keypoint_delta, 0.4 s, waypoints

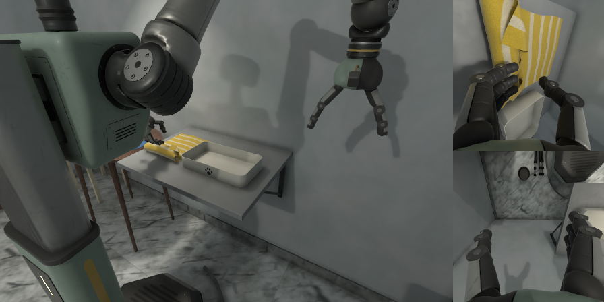R 279 193 502, 0 100 0, -88 0 47, 126, tips 0 -75 145, 23 74 147, 0 74 147, -23 74 147. L -329 430 1004, 38 75 54, 43 -66 61, 34, tips 0 27 145, 23 -25 147, 0 -25 147, -23 -25 146. Base. Camera 1338, -1 46 89, 100 2 0

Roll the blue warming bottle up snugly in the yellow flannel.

R500500500499499500499499500 L505529505494511490506491508t500493500i500505500m500507500r500507500 B500500500
